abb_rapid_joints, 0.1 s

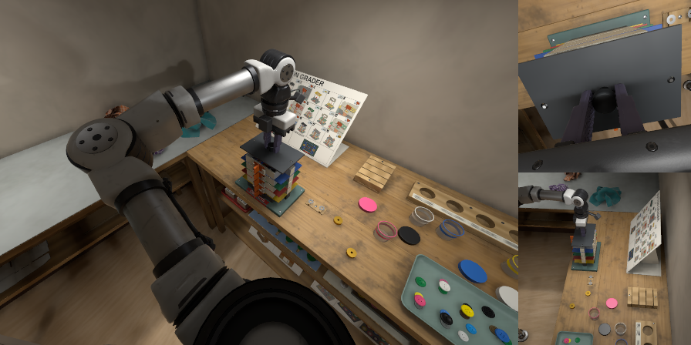R joints -60 105 81 102 73 96 -12, 721 54 202, -1 0 -100, -55 -84 1, 25. Torso joints 602. Base. Head 10 47. Camera 248 13 593, 67 11 -73, 17 -99 0
MoveAbsJ [-59.7,104.7,80.6,102.3,73.2,96.0,-11.7], vmax, fine, tool0;
g_MoveTo 24.8;
Set_torso [602.4];
Set_base [0.0,0.0,0.0];
Set_head [9.7,47.1];

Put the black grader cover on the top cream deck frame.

MoveAbsJ [-59.9,104.4,80.7,102.9,73.8,95.5,-11.4], vmax, fine, tool0;
g_MoveTo 0.8;
Set_head [9.8,47.0];
